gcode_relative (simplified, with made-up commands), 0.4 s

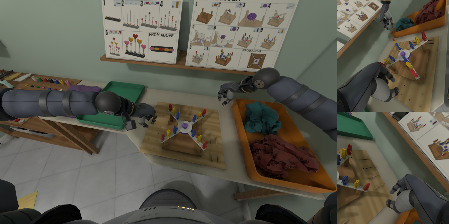R 564 -287 221, 0 0 -100, 95 32 0, 8, tips 15 31 125, 16 63 126, 6 44 74, -10 40 66, -21 39 60. L 433 88 197, 1 -3 -100, -62 79 -3, 7, tips 15 -31 124, 15 -63 125, 7 -44 74, -10 -40 66, -22 -39 59. Base. Head 0 49. Camera 128 0 634, 66 0 -75, 0 -100 0

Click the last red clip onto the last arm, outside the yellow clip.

T1 G91 G1 X0.0 Y0.0 Z0.0 A0.0 B0.0 C0.0 S7.4
T2 G91 G1 X51.8 Y77.1 Z-3.6 A0.9 B0.2 C5.2 S7.2
